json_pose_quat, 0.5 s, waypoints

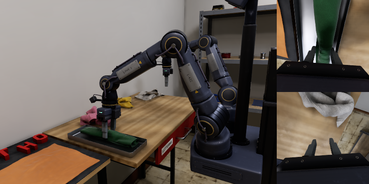R 508 -353 911, 0 0 -100, 36 -93 0, 40. L 452 380 832, 0 12 -99, 2 -99 -12, 43. Base. Camera -106 1013 1219, 52 -82 -24, -85 -53 -3
{"right": {"position": [0.508, -0.353, 0.911], "rotation": [0.002, -0.983, -0.182, 0.002], "gripper": 0.040}, "left": {"position": [0.452, 0.380, 0.832], "rotation": [0.062, -0.998, -0.010, 0.000], "gripper": 0.043}, "base": [0.000, 0.000, 0.000]}

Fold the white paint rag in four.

{"left": {"position": [0.445, 0.372, 0.887], "rotation": [0.001, -1.000, -0.010, 0.000]}}
